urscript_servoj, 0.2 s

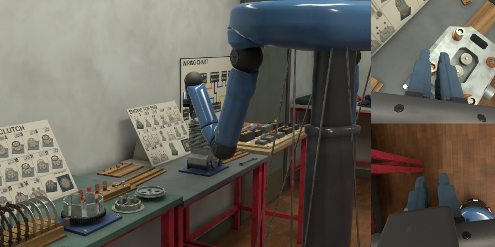R joints 32 -14 143 1 -98 20, 365 -390 923, 44 -26 -86, -74 -65 -18, 17. L joints 8 14 131 23 -104 161, 559 198 1046, 65 -30 -70, -42 -91 0, 12. Torso joints 642. Base. Camera -1344 1064 1349, 90 -39 -17, -40 -92 0
servoj([0.5552, -0.2471, 2.4913, 0.0089, -1.7027, 0.3482]) # right
rq_move(208) # right
servoj([0.1435, 0.2511, 2.2809, 0.4097, -1.8080, 2.8138]) # left
rq_move(222) # left
set_torso([0.642])
set_base([0.000, 0.000, 0.0000])

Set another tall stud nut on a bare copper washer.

servoj([0.5538, -0.2458, 2.4898, 0.0078, -1.7029, 0.3490]) # right
servoj([0.1432, 0.2357, 2.2704, 0.4072, -1.7851, 2.8038]) # left
rq_move(254) # left
set_base([0.000, 0.000, -0.0001])
